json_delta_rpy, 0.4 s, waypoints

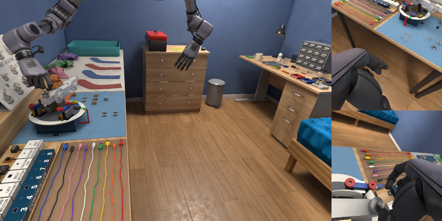R 456 -476 210, -2 1 -100, 77 64 -1, 22, tips 16 21 109, 23 72 110, 5 44 74, -11 40 66, -27 37 59. L 180 211 269, -53 -26 -81, -77 55 32, 96, tips 15 12 123, 26 -105 124, 5 -106 125, -16 -106 122, -40 -102 103. Base. Camera 1364 -141 568, -86 20 -46, 20 98 5

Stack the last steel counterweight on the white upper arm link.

{"right": {"position": {"x": -92.8, "y": 115.1, "z": -22.2}, "rotation": {"roll": 0.6, "pitch": -0.4, "yaw": 0.8}, "grip": 0.25, "thumb": {"thumb_x": 0.0, "thumb_y": -2.0, "thumb_z": 0.0}, "index": {"index_x": 0.1, "index_y": 1.7, "index_z": 0.0}, "middle": {"middle_x": 0.0, "middle_y": 0.0, "middle_z": 0.1}, "ring": {"ring_x": -0.2, "ring_y": 0.0, "ring_z": 0.1}, "little": {"little_x": -0.3, "little_y": -0.1, "little_z": 0.1}}, "left": {"position": {"x": 0.0, "y": -0.2, "z": 0.0}}}
